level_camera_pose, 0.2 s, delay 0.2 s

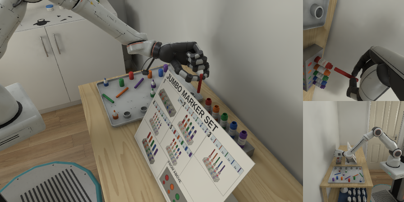R 155 523 743, 49 20 -85, 86 5 50, 0, tips 24 52 154, 26 79 157, 10 62 97, -14 59 86, -30 57 78. Base. Camera 715, -4 64 77, 100 6 0
R539631436549520415586505550000t500500500i500500500m500500500r500500500l500500500 B500500500

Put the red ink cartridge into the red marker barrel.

R547631430546519414588499547000t500503499i501496498l501501499
